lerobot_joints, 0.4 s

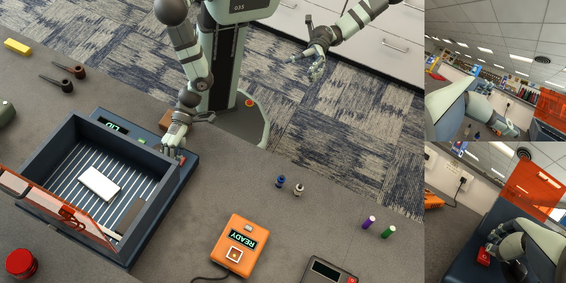R joints 125 21 13 110 51 47 51, 575 -371 79, 54 -12 -83, 51 -74 44, 6, tips 15 33 103, 20 52 106, 5 52 105, -9 34 55. L joints 107 45 40 135 -62 34 -47, 469 25 277, 29 -96 -3, -89 -26 -37, 81, tips 13 10 103, 18 -89 104, 3 -89 105, -11 -90 102. Torso joints 762. Camera 1198 -506 1217, -50 19 -85, 29 96 5
{"right_j1.pos": 125.3, "right_j2.pos": 20.8, "right_j3.pos": 12.6, "right_j4.pos": 109.9, "right_j5.pos": 50.8, "right_j6.pos": 47.3, "right_j7.pos": 51.2, "right_grip.pos": 7, "right_thumb_x.pos": 14.5, "right_thumb_y.pos": 33.0, "right_thumb_z.pos": 102.8, "right_index_x.pos": 19.5, "right_index_y.pos": 51.7, "right_index_z.pos": 105.7, "right_middle_x.pos": 5.4, "right_middle_y.pos": 51.6, "right_middle_z.pos": 105.4, "right_ring_x.pos": -8.5, "right_ring_y.pos": 34.0, "right_ring_z.pos": 55.2, "left_j1.pos": 107.3, "left_j2.pos": 45.1, "left_j3.pos": 40.3, "left_j4.pos": 135.1, "left_j5.pos": -62.4, "left_j6.pos": 34.4, "left_j7.pos": -47.4, "left_grip.pos": 100, "left_thumb_x.pos": 12.6, "left_thumb_y.pos": 10.3, "left_thumb_z.pos": 103.3, "left_index_x.pos": 17.8, "left_index_y.pos": -89.0, "left_index_z.pos": 104.3, "left_middle_x.pos": 3.3, "left_middle_y.pos": -89.5, "left_middle_z.pos": 105.3, "left_ring_x.pos": -10.6, "left_ring_y.pos": -90.1, "left_ring_z.pos": 102.1, "t1.pos": 761.5}

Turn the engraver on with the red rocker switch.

{"right_j1.pos": 127.9, "right_j2.pos": 22.2, "right_j3.pos": 12.9, "right_j4.pos": 110.9, "right_j5.pos": 49.4, "right_j6.pos": 44.6, "right_j7.pos": 50.3, "right_grip.pos": 27, "right_thumb_x.pos": 9.4, "right_thumb_y.pos": 16.8, "right_thumb_z.pos": 106.2, "right_index_x.pos": 19.5, "right_index_y.pos": 51.9, "right_index_z.pos": 105.7, "right_middle_x.pos": 5.4, "right_middle_y.pos": 51.8, "right_middle_z.pos": 105.5, "right_ring_x.pos": -8.5, "right_ring_y.pos": 34.0, "right_ring_z.pos": 55.2, "left_j1.pos": 107.4, "left_j2.pos": 45.2, "left_j3.pos": 40.3, "left_j4.pos": 135.3, "left_j5.pos": -62.4, "left_j6.pos": 34.4, "left_j7.pos": -47.5, "left_grip.pos": 100, "left_thumb_x.pos": 12.6, "left_thumb_y.pos": 10.3, "left_thumb_z.pos": 103.3, "left_index_x.pos": 17.8, "left_index_y.pos": -89.0, "left_index_z.pos": 104.3, "left_middle_x.pos": 3.3, "left_middle_y.pos": -89.5, "left_middle_z.pos": 105.3, "left_ring_x.pos": -10.6, "left_ring_y.pos": -90.1, "left_ring_z.pos": 102.1, "t1.pos": 761.2}
